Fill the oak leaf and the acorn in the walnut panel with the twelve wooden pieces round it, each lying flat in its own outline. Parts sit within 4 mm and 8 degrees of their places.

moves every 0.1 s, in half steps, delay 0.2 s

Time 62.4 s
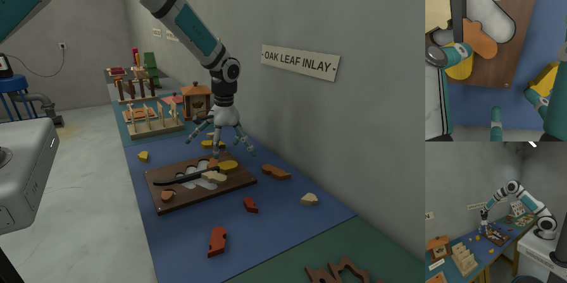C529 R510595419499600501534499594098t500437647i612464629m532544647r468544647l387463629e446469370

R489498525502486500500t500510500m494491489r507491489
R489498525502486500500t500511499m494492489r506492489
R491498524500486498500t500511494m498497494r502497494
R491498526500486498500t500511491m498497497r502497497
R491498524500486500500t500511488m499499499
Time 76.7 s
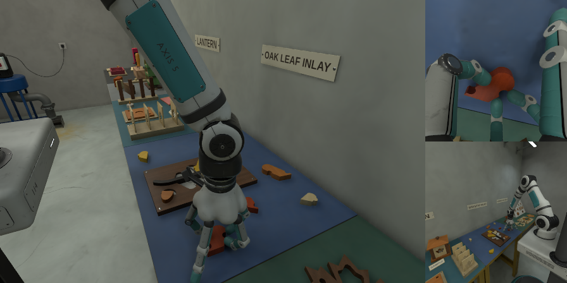C529 R505605336500600500599500485032t500476633i599468641m513520633r487520633l402468641e447458333

R491466520i503499497m500496498r500495498
R486474539500498500500
R479482557
R472488578500498500500
R467490592500496500500
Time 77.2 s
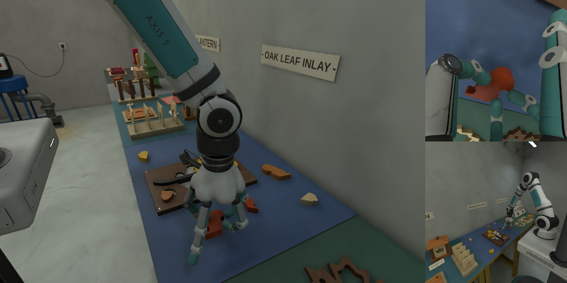C529 R504596341500600500599500486032t500476633i598469642m513520633r487520633l403468642e441454335

R463494598
R465496600502498500500
R465496600502496500500
R465498600
R465498600502498500500m501496499r499495498
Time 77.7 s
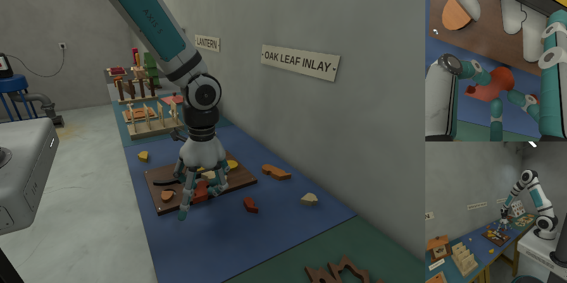C529 R495594366500600500599500488032t500476633i597469642m514520633r487520633l403468642e435452345

R467498596502498500500
R472504582502496500500
R477512563
R484516541
R489514525
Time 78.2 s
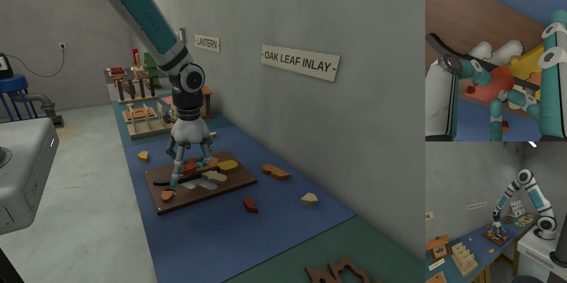C529 R487594390501600500600499490032t500476633i597469642m514520633r486519633l403468642e432453356

R495510510
R498506502
hold
hold
hold
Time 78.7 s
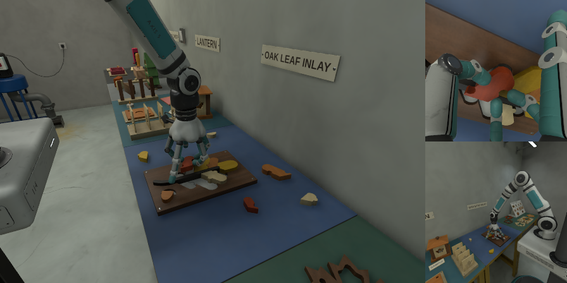C529 R484598399501600500600499491032t500476633i597469642m514520633r486519633l403468642e433456361

hold
R500498496
hold
R500498496
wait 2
R500502496502500502500
R500504496504498504500
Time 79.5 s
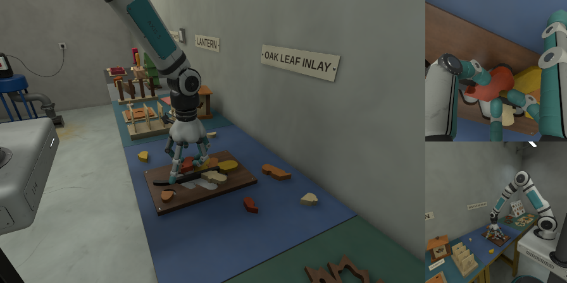C529 R484598399501600500600499491032t500476633i597469642m514520633r486519633l403468642e434456361

R500508498
R500512498502500502500
R502510498
R506506498
R504504498
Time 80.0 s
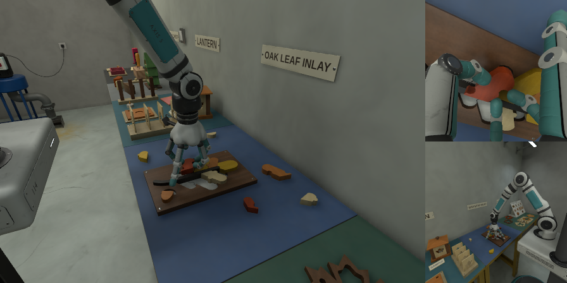C529 R484600399499600502600502492032t500476633i597469642m514520633r486519633l403468642e435457361

hold
R500502498
R498504498
R498504498
Rt500504498i504499497m501497499r499496499l496499498
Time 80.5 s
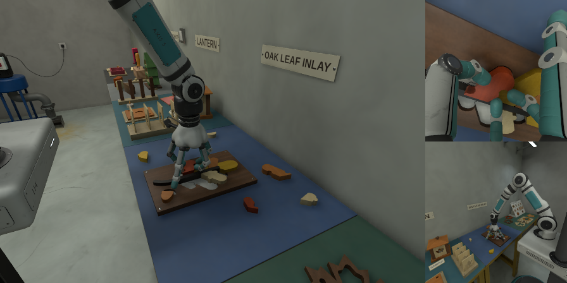C529 R485602399498600502600502492032t500476633i597469642m514520633r486519633l403468642e437458361

R500500496t500501499i501499499m500499499r500499499l499500499
Rt500499500i501500500m500501500r500501500l501500500
Rr499501500l502501501
R498498498t500499500m501501500l500500501
Rt500498500i507497495m502502500r498502500l493498496
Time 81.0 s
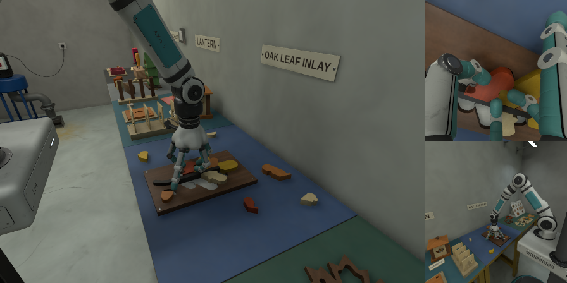C529 R485603399498600502600502492032t500476633i595469643m514520633r486520633l402468641e437458362

Ri509497493m501501500r499501500l489496492
Ri511496491l490497492
Rl494498495
Ri507498494l496499497
Ri505498496l496499497
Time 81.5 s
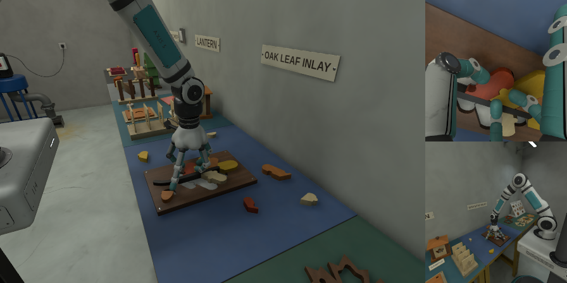C529 R485603399498600502600502492036t500473633i603467638m515521633r485521633l395466636e437458362

Ri505498496
Rl496499496
R500496498i504499497
R500490498i504499496l496499496
R500482500500502500500i504499496
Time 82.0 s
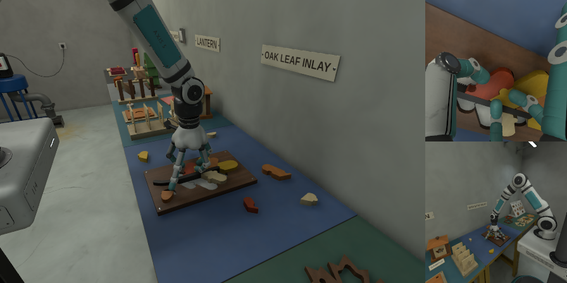C529 R485603399498600502600502492036t500473633i608465633m515521633r485521633l391465633e437458362

R503476510500506500500l496498496
R505476524500512500500t500503500m499498500r501498500l496498496
R510480546500520500500t500506500m497495500r503495500
R518486567498530500500t500506499
R525492593498540500500t500501499m499498499r501499499
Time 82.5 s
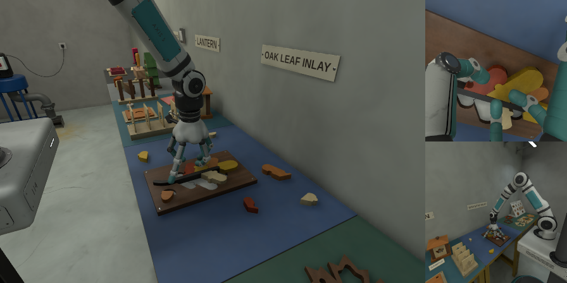C529 R486599402498600502599502487036t500474633i613463629m515521633r485521633l391464632e435457361

R530494611500548500500t500503498i496501503m498497498r502497498l499500499
R532494618500554498500t500500499i500500501m499499499r501499499l497499497
R532496620500554498500t500503499i498501502m498498499r502497499l499500499
R532498620500554500500t500502499i496501503m498498499r502498499l502501501
R532498616500552500500i494502505l504501503
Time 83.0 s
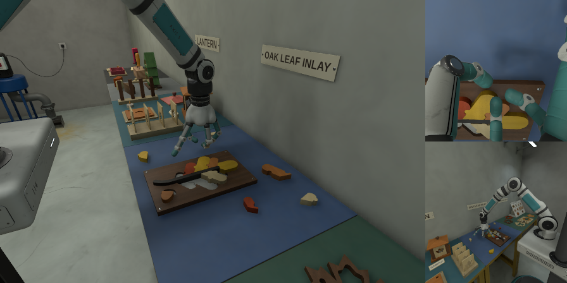C529 R493597428499600501586501450024t500480632i611464631m512516632r488516632l391464632e439466374

R527500599500544498500t500499501i502499498m501501501r499501501l496499496
R520502577500536498500l495498496
R513506553502524498500
R510510532502514498500
R505506514502508500500l496499496
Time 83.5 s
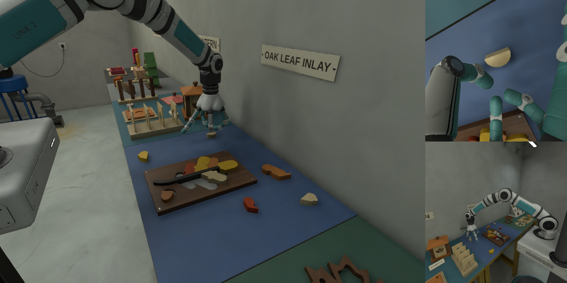C529 R501597458500600499556499417022t500480632i610464631m511516632r489515632l394465635e443485389

R500500502
hold
hold
R500508498
R500520498
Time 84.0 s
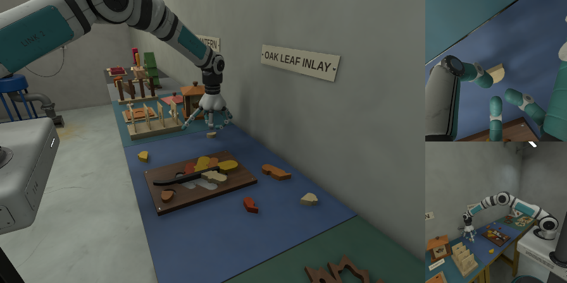C529 R502599462500600500550500413024t500480632i612463629m512516632r488516632l388464630e444489392

R498526496
R498524496
R498520498
R500512498
R500504498
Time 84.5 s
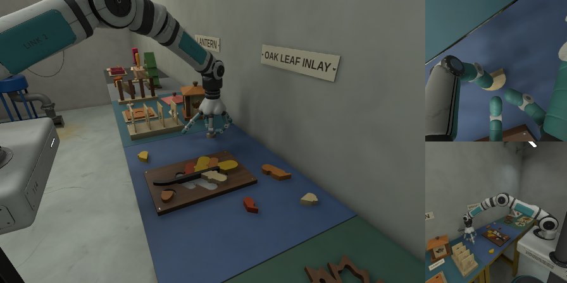C529 R502604462500600500550500413024t500480632i612463629m512516632r488516632l388464629e445492393

hold
Rt500501500m499499500r501499500
Rt500505500m497496500r503496500
hold
Rt500504500m497496500r503496500
Rt500499500m499498500r500500499
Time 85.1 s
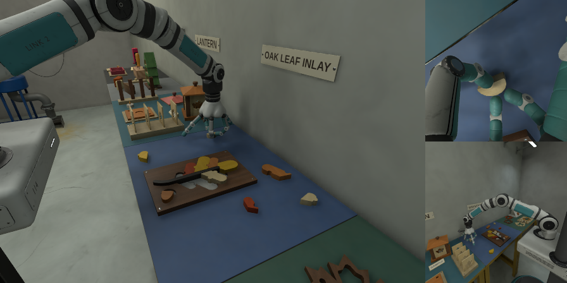C529 R502606462500600500550500413021t500481632i612463629m511515632r489515632l388464629e446493393

Rt500502498i499500501m499499498r501498498l501500501
Rt500504497i496501503m498498497r502497497l505502504
Ri494502505m499498498l506502505
Ri494502505l506502505
Ri494502505l506502505
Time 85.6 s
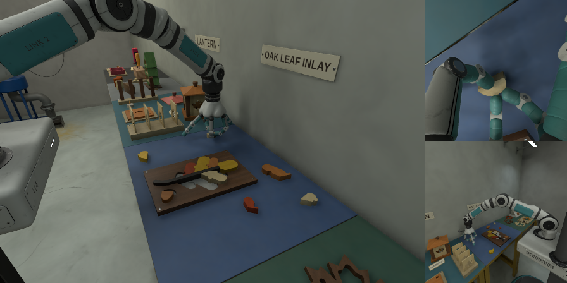C529 R502606462500600500550500413018t500482633i611464630m509513632r490514633l389464630e446493393

Ri494502505r501496498l506502505
Ri494502504l506502504
R498490498i494502504l506502504
R498482498i494502504l507502504
R498472496i495502503r500496498l506502504
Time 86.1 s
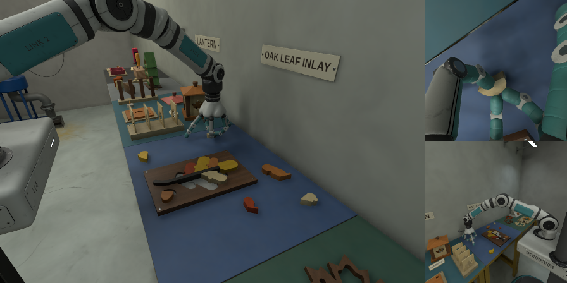C529 R502606462500600500550500413018t500483633i603466637m510513632r491514633l397467637e446493393

R500464494500498500500i495502503l505502503
R497460488500492500500
R493464478500482500500
R486472463500468500500
R479480445500454500500
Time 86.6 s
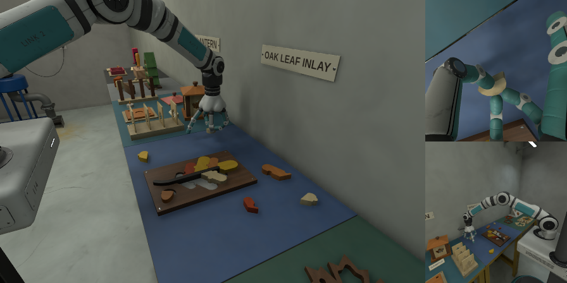C529 R502599461500600500553500415018t500483633i595469642m509513632r490514633l406470643e444489391

R474486425500440500500
R469490413500428500500
R467494408500422500500
R467496408500420500500
R467496406500420502500
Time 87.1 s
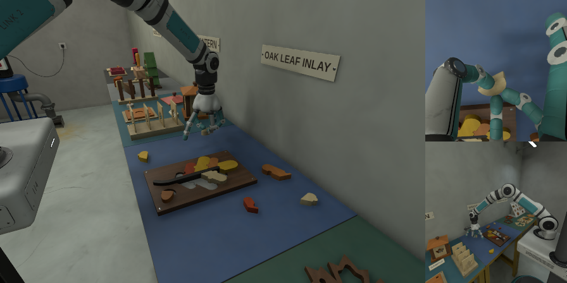C529 R496595445500600500586500449018t500483633i594469642m509513632r490514633l406470643e440474382

R465496408498422502500
R467496408498422500500
R467498408500420500500
R467498406500420500500
R467498408498420500500
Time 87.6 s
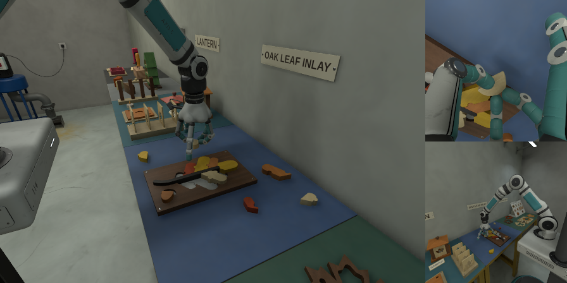C529 R487594420500600500598500522018t500483633i594469642m509513632r490514633l406470643e434460369

R467498408498420500500
R467498408500420500500
R467498408500422500500
R467498410498424500500
R472506423498432500500t500505497r499496499
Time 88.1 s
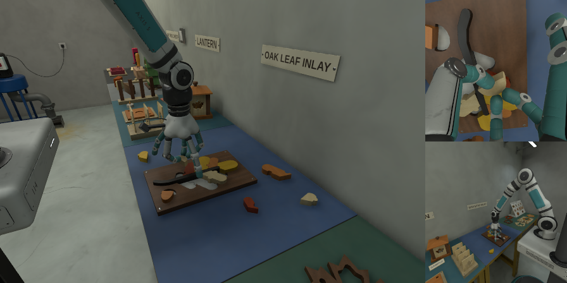C529 R478594395500600501556500583018t500483633i594469642m509513632r490514633l406470643e428451356

R477512439498446500500
R486514457498464500500
R490514470500478500500
R493512484500488500500r502497497
R498508494
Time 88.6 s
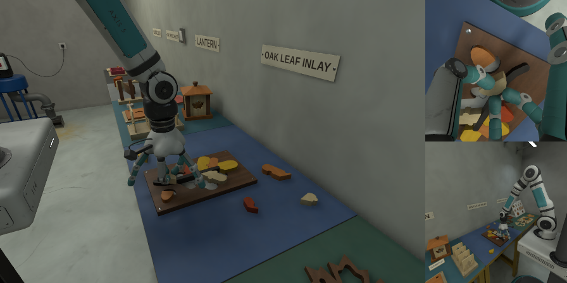C529 R472596377500600500503500600018t500483633i594469642m510513633r488513634l406470643e425448349

hold
hold
Rr503497498
hold
hold
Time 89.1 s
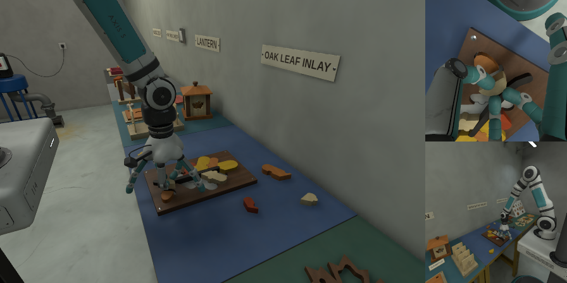C529 R471599375500600500498500600018t500484633i594469642m510513633r488513633l406470643e426448349

R500502498504506500500
R500504498508510500500t500503497m497498497r504497497
R500508496506506498500
R500512496
R498516494
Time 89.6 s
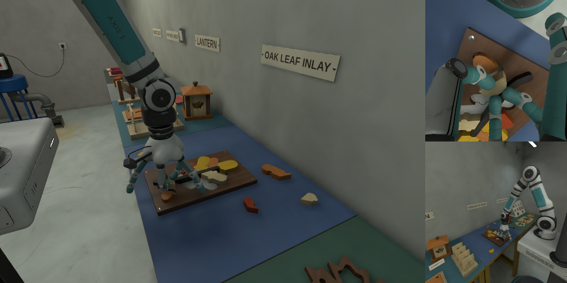C529 R471599375500600502502498600018t500484632i594469642m510513633r489514633l406470643e427448348

R498514494
R498508494
Rt500502499m498498499r502498498
R500500498t500501500m499499500r501499500
Rt500499500m500501500r500501500
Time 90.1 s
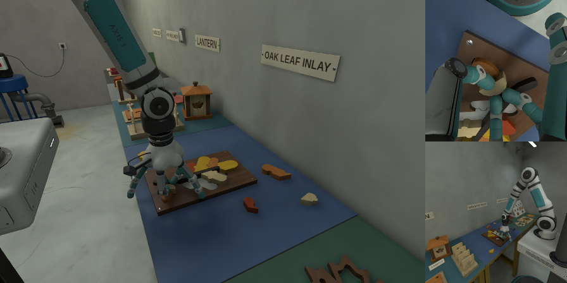C529 R471603374501600503502497600018t500484632i594469642m510514632r490514633l406470643e429450350

Rm501501500r499501500
Rt500498500
Ri508498495m501501500r499502500l492497495
Ri513496492m501501500l488496492
Rt500499500i515495490r500501499l487496491
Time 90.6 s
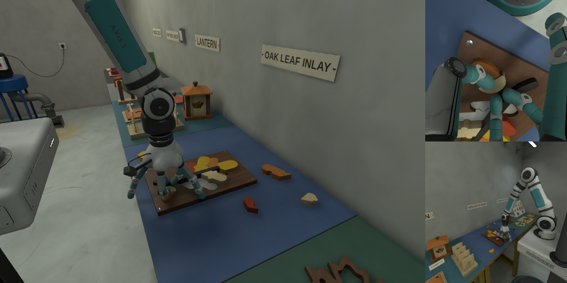C529 R471603374501600503502497600019t500483632i594469642m510514632r489515633l406470643e429450350

Ri511496492l490496492
Ri506498494l492497494
hold
Ri503499497l496499497
R498492498
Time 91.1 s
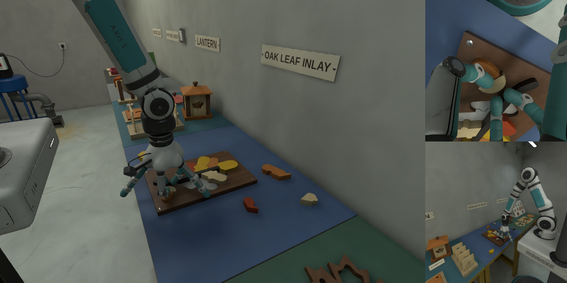C529 R471603374501600503502497600022t500481632i610464632m511515632r489516633l393465633e429450350

R500482496502498500500i504499496
R510476495500494500500i504499496
R522474493500488500500t500498500m502502500r499501500
R542480490500480500500t500495500m503504500r497504500
R559486487498472500500
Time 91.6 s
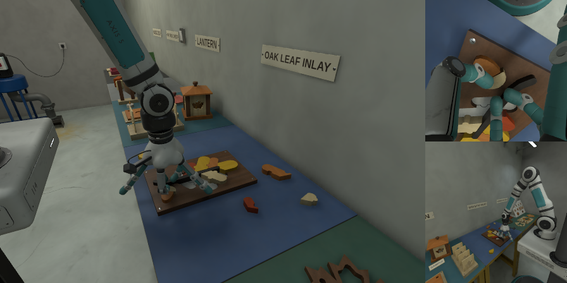C529 R472600374501600503500497600022t500481632i610464632m511515632r489516632l387464630e427449348

R581492482498462500500
R597494479498454498500
R605496477498450498500
R605498477498448498500
R605498477498448498500
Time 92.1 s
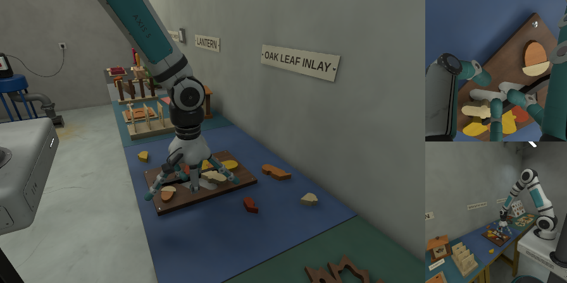C529 R491597371500600502470498595031t500476632i611464631m514519632r486520632l387464630e435452347

R601498479498450498500
R585500482498458500500
R567504484500466500500
R546508490500476498500
R528510493500486498500
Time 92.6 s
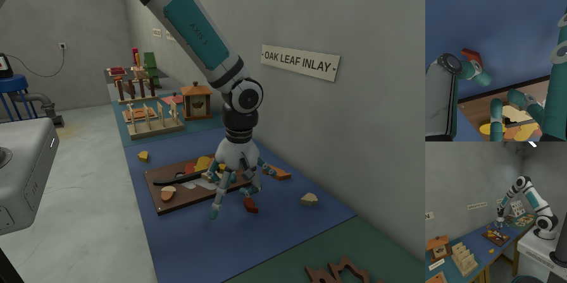C529 R518597365499600500430499572032t500476632i611464631m514519633r486520632l387464630e450462346

R512508495500494498500
R502502498
hold
hold
hold
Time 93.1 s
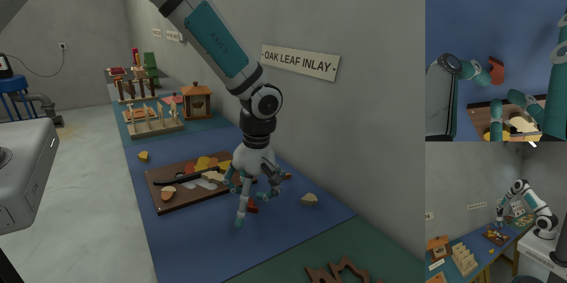C529 R526599364499600500422499562032t500476632i611464631m514519633r486520632l387464630e454466345

hold
R498498500
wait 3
R498508498
R498520498
R500526498
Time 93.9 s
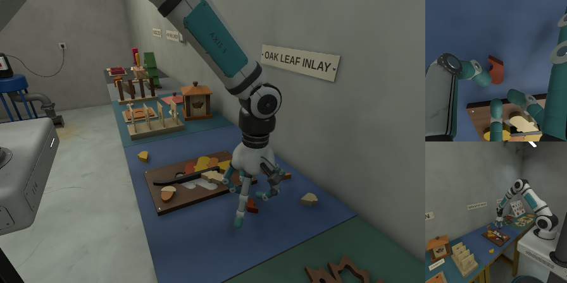C529 R526599364500600500422500562032t500476632i611464631m514519633r486520632l387464630e454466345

R500526498
R498520498
R498514500
hold
hold
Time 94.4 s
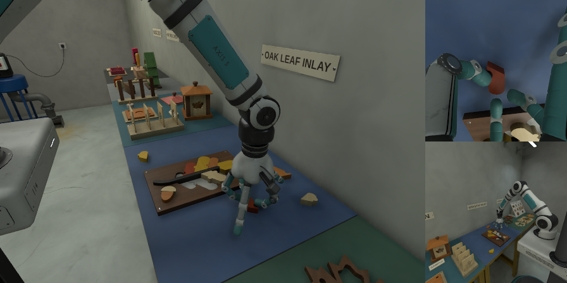C529 R526605364499600500422499562032t500476632i611464631m514519633r486520632l387464630e457469346

Rt500502500i502499498m499499500r501499500
Rt500505500m497496500r503496500
hold
Rt500505500m497496500r503496500
Rt500504500m497496500r503496500
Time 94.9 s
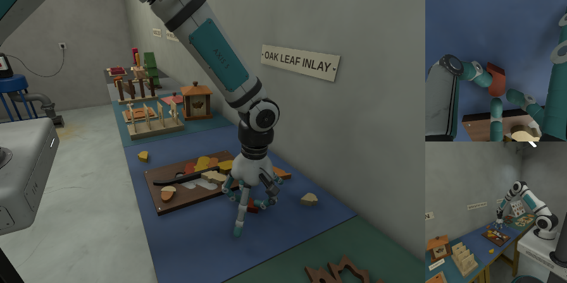C529 R526606364500600500422500562027t500479632i611464631m512517633r487518633l387464630e458469346

Rt500501498i501500499m499498498r501498498
Rt500503497i498501502m498497497r502497497l503501503
Ri495501504m498497496l506502505
Ri494502505l508502506
Ri494502504l507502505
